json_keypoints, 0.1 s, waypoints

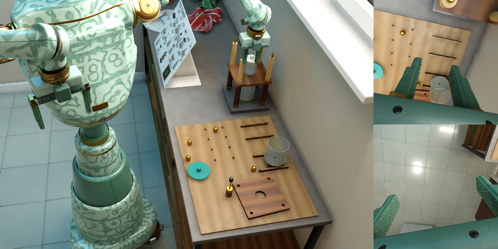R 430 -180 617, 1 -1 -100, 0 100 -1, 110. L 203 631 356, 0 0 -100, 37 93 0, 40. Base. Camera 1200 -325 1314, -59 39 -70, 53 85 3
{"right": {"points": [428.7, -179.4, 737.2, 430.0, -245.0, 617.6, 429.9, -115.0, 616.9]}, "left": {"points": [202.9, 631.4, 476.4, 213.8, 659.1, 356.3, 191.6, 603.6, 356.4]}, "base": [0.0, 0.0, 0.000]}

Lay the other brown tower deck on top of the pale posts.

{"right": {"points": [429.7, -180.1, 737.3, 429.6, -245.2, 617.3, 429.6, -115.2, 617.3]}, "left": {"points": [202.5, 631.9, 476.9, 214.2, 659.0, 356.8, 191.5, 603.6, 357.0]}, "base": [55.5, -22.0, 0.000]}
